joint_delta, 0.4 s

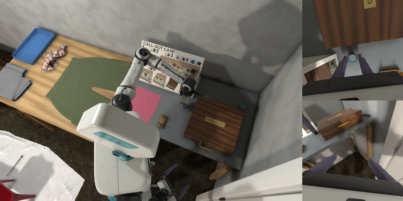R joints -34 40 -31 137 -4 -33 43, 300 -82 809, 65 51 -56, 36 -86 -37, 128. L joints 89 69 -104 109 84 -75 10, 414 352 857, 1 1 -100, -51 -86 -1, 44. Torso joints 376. Base. Camera 208 -227 2114, -1 46 -89, 99 -13 -8

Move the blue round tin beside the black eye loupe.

L551517547521545416581500 B500500500
